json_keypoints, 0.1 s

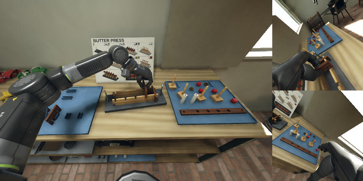R 369 -434 260, 0 0 -100, 100 0 0, 96, tips 15 -12 123, 21 106 124, 4 106 125, -13 107 122, -28 104 102. L 555 7 117, 3 -6 -100, -23 97 -6, 3, tips 16 -38 125, 24 -56 125, 7 -56 125, -10 -42 56, -22 -42 51. Base. Head 6 37. Camera 153 7 497, 69 8 -72, 10 -99 -2
{"right": {"points": [369.6, -434.5, 379.6, 311.4, -434.3, 259.7, 427.4, -434.2, 259.5], "thumb": [14.9, -12.0, 123.1], "index": [21.1, 105.7, 124.2], "middle": [4.0, 106.3, 125.3], "ring": [-12.5, 106.7, 121.6], "little": [-28.1, 104.4, 102.2]}, "left": {"points": [552.0, 13.8, 236.6, 552.5, 18.3, 116.2, 558.0, -4.1, 117.6], "thumb": [15.8, -38.1, 124.6], "index": [24.2, -56.3, 124.9], "middle": [6.5, -56.3, 125.3], "ring": [-9.9, -42.3, 56.1], "little": [-21.7, -41.8, 50.5]}, "base": [0.0, 0.0, 0.000], "head": [0.100, 0.648]}

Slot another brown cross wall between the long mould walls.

{"right": {"points": [369.8, -435.3, 379.2, 311.6, -435.1, 259.3, 427.6, -435.1, 259.1]}, "left": {"points": [552.0, 12.6, 232.5, 552.9, 15.6, 112.1, 557.5, -3.8, 113.3], "thumb": [17.5, -53.2, 119.4], "index": [22.8, -50.3, 122.6], "middle": [6.1, -49.3, 122.0], "ring": [-10.4, -41.8, 56.7], "little": [-21.3, -41.8, 50.5]}}
